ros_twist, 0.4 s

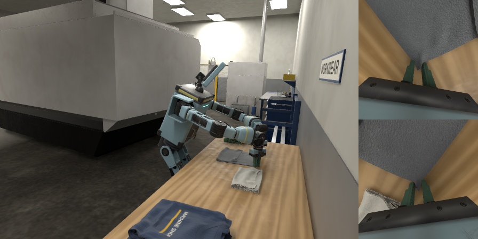R 602 -181 815, 1 0 -100, 70 72 1, 19. L 597 88 815, 0 0 -100, -70 71 -1, 19. Base. Camera 702 -1794 1449, -39 90 -20, 91 40 2

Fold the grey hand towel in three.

right_twist: {linear: {x: 0.000, y: -0.002, z: 0.000}, angular: {x: 0.00, y: 0.01, z: 0.01}}
right_gripper: {position: 0.012}
left_twist: {linear: {x: 0.001, y: -0.001, z: 0.000}, angular: {x: 0.01, y: 0.00, z: 0.02}}
left_gripper: {position: 0.012}
cmd_vel: {linear: {x: 0.000, y: 0.000}, angular: {z: 0.000}}
